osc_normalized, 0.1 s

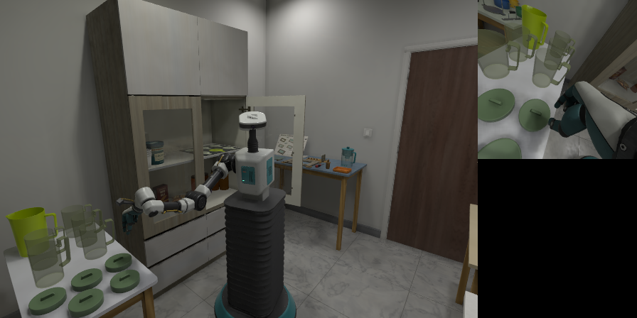R 628 -398 959, 25 -8 -97, -31 -95 0, 13, tips 15 27 124, 15 66 126, 6 44 74, -10 40 66, -21 39 60. Base. Camera 1334 590 1558, -86 -45 -23, -46 89 -1

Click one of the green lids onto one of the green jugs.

[0.002, 0.005, -0.002, 0.000, 0.000, 0.000, 0.74, 0.000, 0.000, 0.000, 0.000, 0.000, 0.000, 0.000, 0.000, 0.000, 0.000, 0.000, 0.000, 0.000, 0.000, 0.000, 0.079, 0.077, 0.000]
